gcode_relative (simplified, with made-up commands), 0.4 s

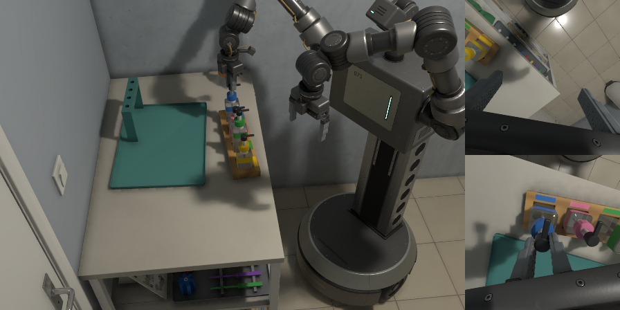R 385 -443 183, 0 0 -100, 9 100 0, 20. L 458 23 333, 0 0 -100, 0 100 0, 110. Base. Camera 1264 746 1289, -42 -57 -71, -79 62 -4

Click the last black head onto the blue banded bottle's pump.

T1 G91 G1 X-0.5 Y0.3 Z0.6 A-0.4 B0.2 C0.0 S40.4
